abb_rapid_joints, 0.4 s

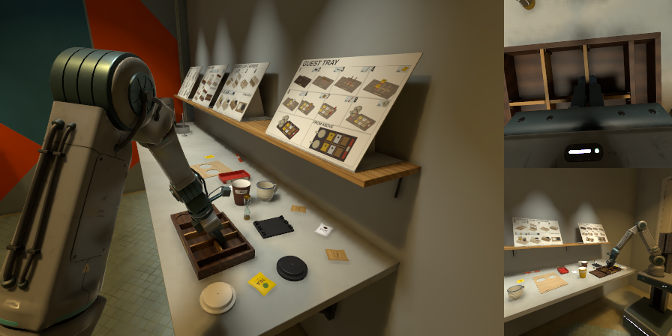R joints 47 23 12 121 -52 30 -86, 403 -346 778, 3 -42 -91, -100 -6 -1, 4. Torso joints 355. Base. Camera -189 -152 1264, 83 -42 -37, -45 -90 2
MoveAbsJ [46.9,23.3,11.7,120.7,-51.9,29.7,-85.7], vmax, fine, tool0;
g_MoveTo 4.0;
Set_torso [354.8];
Set_base [0.0,0.0,0.0];

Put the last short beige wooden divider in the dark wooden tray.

MoveAbsJ [47.0,23.3,11.7,120.7,-51.9,29.7,-85.7], vmax, fine, tool0;
g_MoveTo 18.0;
